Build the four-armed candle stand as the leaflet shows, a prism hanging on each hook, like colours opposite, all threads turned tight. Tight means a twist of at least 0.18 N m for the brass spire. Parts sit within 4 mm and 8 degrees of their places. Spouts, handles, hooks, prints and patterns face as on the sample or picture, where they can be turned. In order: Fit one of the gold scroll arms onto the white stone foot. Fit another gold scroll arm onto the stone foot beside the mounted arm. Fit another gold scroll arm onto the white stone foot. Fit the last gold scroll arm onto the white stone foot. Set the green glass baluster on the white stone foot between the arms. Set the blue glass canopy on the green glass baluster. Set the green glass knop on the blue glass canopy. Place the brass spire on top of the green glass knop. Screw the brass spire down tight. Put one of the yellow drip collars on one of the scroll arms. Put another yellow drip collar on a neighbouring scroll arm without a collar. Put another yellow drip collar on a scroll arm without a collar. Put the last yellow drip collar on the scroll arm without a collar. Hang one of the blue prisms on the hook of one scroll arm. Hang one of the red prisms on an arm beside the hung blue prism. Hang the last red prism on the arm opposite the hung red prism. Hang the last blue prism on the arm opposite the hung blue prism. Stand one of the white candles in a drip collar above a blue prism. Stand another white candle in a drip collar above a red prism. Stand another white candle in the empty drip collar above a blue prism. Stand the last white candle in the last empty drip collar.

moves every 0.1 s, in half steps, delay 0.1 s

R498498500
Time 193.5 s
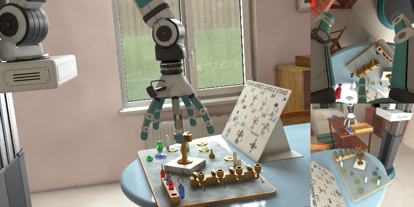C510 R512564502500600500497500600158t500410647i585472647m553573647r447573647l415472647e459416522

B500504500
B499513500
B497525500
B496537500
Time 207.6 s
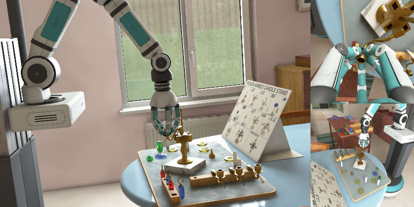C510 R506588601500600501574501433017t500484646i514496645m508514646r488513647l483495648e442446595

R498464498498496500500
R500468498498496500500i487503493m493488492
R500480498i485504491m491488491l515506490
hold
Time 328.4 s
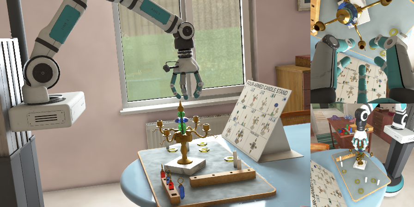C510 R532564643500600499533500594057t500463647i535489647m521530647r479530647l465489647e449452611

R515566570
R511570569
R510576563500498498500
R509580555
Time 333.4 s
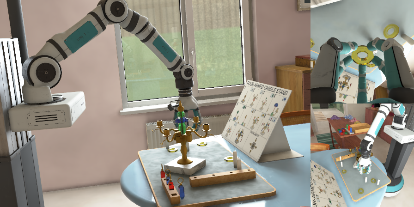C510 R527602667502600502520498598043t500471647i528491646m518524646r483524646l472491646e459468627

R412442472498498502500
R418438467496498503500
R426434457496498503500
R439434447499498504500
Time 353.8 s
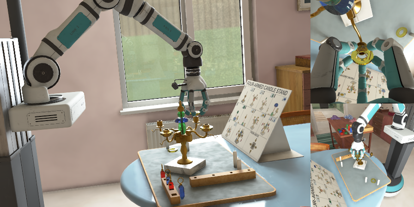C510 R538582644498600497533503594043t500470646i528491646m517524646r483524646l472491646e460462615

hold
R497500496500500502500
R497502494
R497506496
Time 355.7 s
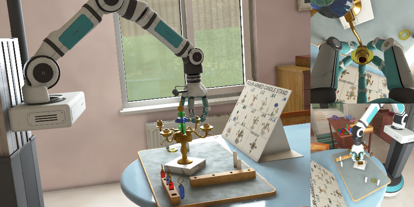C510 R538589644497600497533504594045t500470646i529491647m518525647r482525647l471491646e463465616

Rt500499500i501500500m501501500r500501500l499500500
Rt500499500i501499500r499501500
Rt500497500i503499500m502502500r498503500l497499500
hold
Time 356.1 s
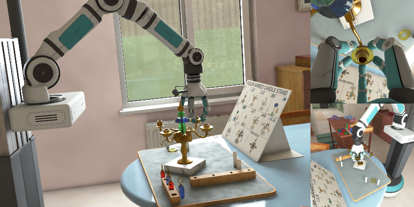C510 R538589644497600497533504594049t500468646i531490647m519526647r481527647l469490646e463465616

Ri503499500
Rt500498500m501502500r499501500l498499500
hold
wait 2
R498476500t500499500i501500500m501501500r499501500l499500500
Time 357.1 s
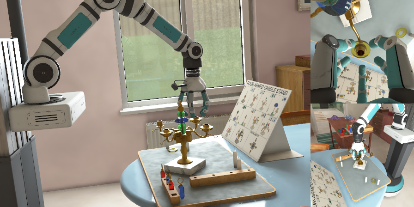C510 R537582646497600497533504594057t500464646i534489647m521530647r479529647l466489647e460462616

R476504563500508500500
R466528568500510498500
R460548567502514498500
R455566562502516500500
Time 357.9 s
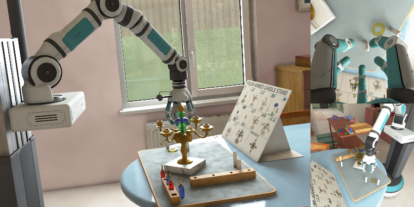C510 R523599673498600498551503586057t500463646i535489647m521530647r479529647l466489647e459470631

R455574536504522497500
R465564524502520498500
R474552512502516498500
R486528502502510500500
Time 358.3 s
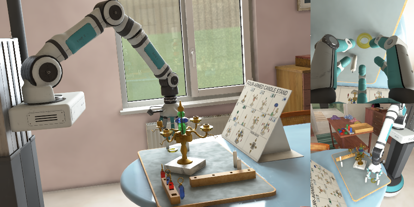C510 R513617682500600499566501576057t500463646i535489647m521530647r479530647l466489647e460479640

R494508499
hold
hold
R500522498
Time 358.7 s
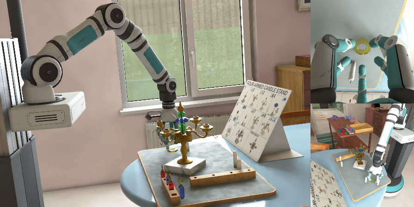C510 R512620682500600500568500574057t500463646i535489647m521530647r479529647l466489647e460479641

R500546498
R500550498
R500538498
R498520498
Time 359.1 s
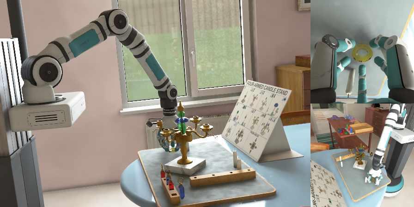C510 R512629682499600499568501574057t500463646i535489647m521530647r479530647l466489647e463485642

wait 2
Rt500501500i498500500m499499500r501499500l501500500
Rt500505500i495501500m497496500r503496500l505501500
hold
Rt500505500i495502500m497496500r503496500l505501500
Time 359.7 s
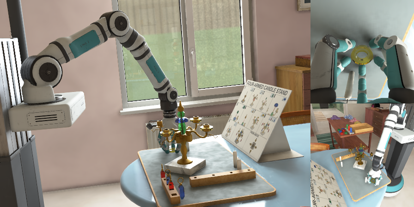C510 R512631683500600500568500574052t500466646i532489647m520528647r480527647l468490647e464487643

Rt500505500i495502500m497496500r503496500l505502500
Rt500505500i495502500m497496500r503496500l504502500
R497500496500500500500t500501500i499500500m500499500r501500500l501500500
Rt500503499i495502498m497495498r503496498l505501498
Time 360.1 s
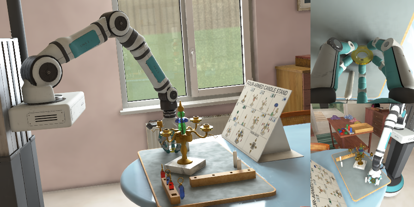C510 R512630683500600500568500574045t500470647i529491647m518525647r482525647l471491647e463487643

Rt500506497i491503496m494491496r506492496l510503496
Rl509503496
R498498498t500506497m494492496
R500482500497496496500
R504462501492492491500
R508446501487488484500
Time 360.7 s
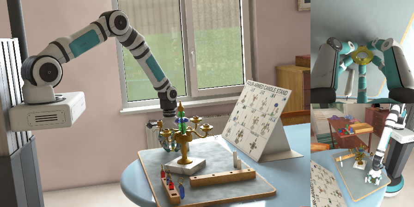C510 R513627683503600498565500576043t500471646i528491646m517524646r483524646l472491646e462484643

R512438496485484480500
R504434487490488487500
R494432475497498496500
R482428452505506505500
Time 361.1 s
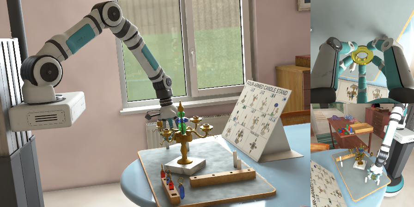C510 R514613680512599491560500580043t500471646i528491646m517524646r483524646l472491646e456474641

R471426436510510511500
R466424428510510513500
R466422428508510513500
R468420428506508511500
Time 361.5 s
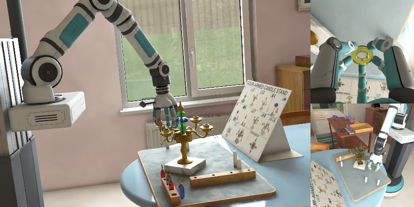C510 R507597666504600498565499576043t500471646i528491646m517524646r483524646l472491646e449458627

R470420430503506508500
R474426427
R480438426500500500500
R485462430498498498500
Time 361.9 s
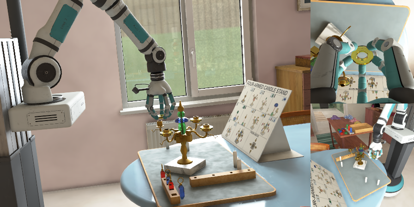C510 R502583652501600500567499574043t500471646i528491646m517524646r483524646l472491646e441449617

R489484435
R492504449498498498500
R495516466498498498500
R497512482
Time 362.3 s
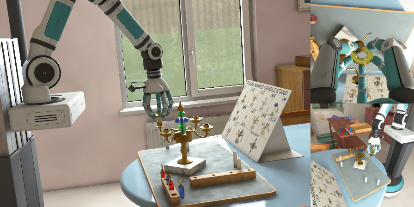C510 R500581640503600499566499575043t500471646i528491646m517524646r483524646l472491646e435444609

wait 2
R498498498
hold
R497502496500500498500
R499504496501500496500
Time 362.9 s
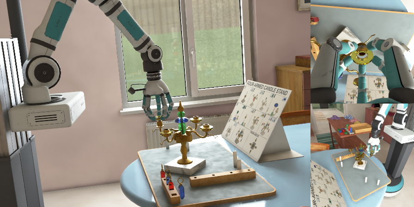C510 R500582639503600498566500575043t500471646i528491646m517524646r483524646l472491646e436444609

R499506496
R499508496
R500514498
R500518498
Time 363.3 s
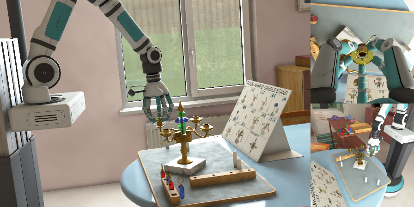C510 R500584638504600499566498575043t500471646i528491646m517524646r483524646l472491646e437445610

R500518498
R500516498
R497510496
hold
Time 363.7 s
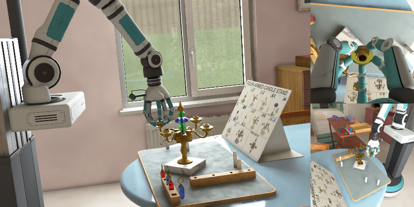C510 R500589638504600499566498575043t500471646i528491646m517524646r483524646l472491646e440447611

R498498498
hold
Rt500504498i494503497m496494497r504494497l506501497
Rt500501499i498501499m499498499r501498499l502500499
Rt500499500i501500500m500501500r500501500l499500500
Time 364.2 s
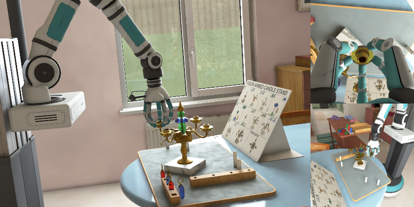C510 R500589638504600499566498575043t500471646i528491646m517524646r482524646l472491646e440447611

Rm500501500r500501500
Ri501500500m501501500r500501500l499500500
Rt500499500r499501500l499500500
Rt500497500i503499500m502502500r498502500l497499500
Rt500496500i503499500m502503500r498503500l497499500
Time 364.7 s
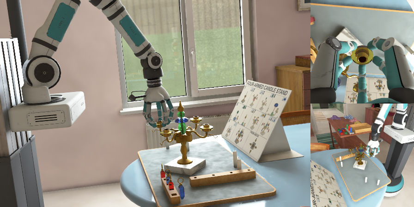C510 R500589638504600499566498575048t500469646i530490647m519526647r481526647l470490646e440447611

Ri503499500l497499500
Ri502499500
Rt500499500
Rl499500500
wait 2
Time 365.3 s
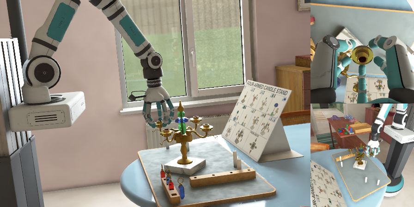C510 R500589638504600499566498575055t500465646i533489647m521529647r479529647l466489646e440447611

R498482498
R498466498
R496462499
R496466499
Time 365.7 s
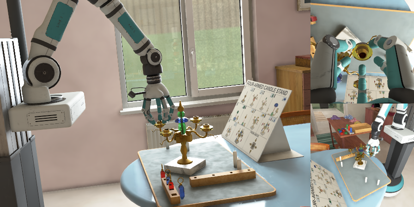C510 R500583638504600499566498575055t500465646i534489647m521529647r479529647l466489646e436445609

R498478498
hold
hold
hold
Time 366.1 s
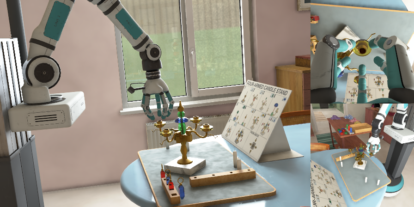C510 R500581638504600499566498575055t500465646i534489647m521529647r479529647l466489646e434444609

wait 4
R497498496t500509500i492503501m508511501r492511501l507502501
Rm511515503r489515503
Ri491503500m511515502r489515502l508503500
Ri493502499m511515501r489515501l508503499
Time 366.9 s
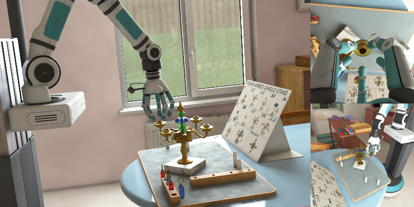C510 R500581638504600499566498575064t500471646i529491648m527537648r473537648l470490647e434444608

Rm511515499r489515499
Rm511515498r489515498
Rm511515497r489515497
Rm511515496r489515496l501500500
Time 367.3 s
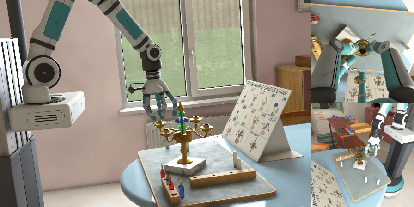C510 R500581638504600499566498575092t500474646i522493647m540555649r460555649l478493646e434444608

Rm511515495r489515495
Rm511515493r489515493
Rm511514492r490514492
Rm510514491r490514491
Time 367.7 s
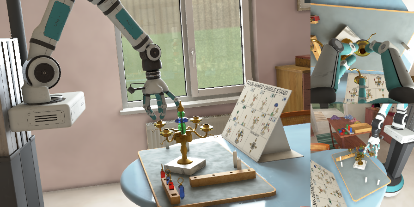C510 R500581638504600499566498575126t500474646i522493647m555576642r445575642l479493646e434444608

R501496496500502500500m508511493r492510493
R513482480502518500500m506508494r495507495
R526464461504536501500m504506496r496505497
R534456446504550501500m504505496r497504497
